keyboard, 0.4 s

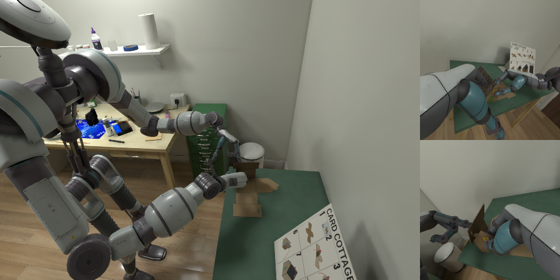R 68 775 770, 7 64 76, 99 2 -11, 0, tips 23 48 152, 30 64 154, 7 65 154. L 29 738 854, -23 65 -73, -93 7 35, 86, tips 21 14 152, 22 -130 153, 8 -55 93. Camera 1651, -5 58 82, 100 8 0

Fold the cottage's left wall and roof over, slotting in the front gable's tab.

R> r1 L> a1 f3 s9 x1
